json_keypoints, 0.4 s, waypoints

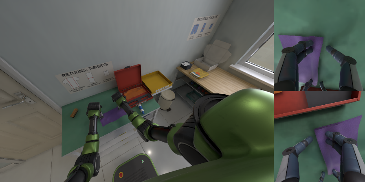R 643 -93 798, -5 0 -100, -100 5 5, 33, tips 0 -26 146, 12 24 146, -12 24 147. L 626 100 798, -5 0 -100, 100 8 -5, 33, tips 0 27 146, 12 -24 146, -12 -24 147. Base. Camera 105 -34 1615, 59 -29 -75, -43 -90 0
{"right": {"points": [649.2, -92.7, 918.3, 669.9, -93.9, 797.2, 616.7, -91.3, 799.8], "thumb": [0.0, -26.4, 145.8], "index": [11.5, 23.9, 146.5], "middle": [-11.5, 24.0, 146.6]}, "left": {"points": [631.3, 99.6, 918.3, 652.2, 101.8, 797.1, 599.0, 97.3, 799.7], "thumb": [0.0, 26.6, 145.8], "index": [11.5, -23.9, 146.1], "middle": [-11.5, -24.1, 146.6]}, "base": [0.0, 0.0, 0.000]}

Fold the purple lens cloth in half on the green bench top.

{"right": {"points": [635.6, -92.9, 916.2, 652.3, -94.0, 795.1, 605.6, -91.7, 797.7], "thumb": [0.0, -22.5, 144.7], "index": [11.5, 21.3, 145.9], "middle": [-11.5, 21.0, 146.6]}, "left": {"points": [617.5, 99.1, 916.5, 634.5, 101.1, 795.4, 587.4, 97.2, 797.9], "thumb": [0.0, 22.6, 145.3], "index": [11.5, -22.6, 146.6], "middle": [-11.5, -21.0, 146.6]}, "base": [0.0, -0.2, 0.000]}
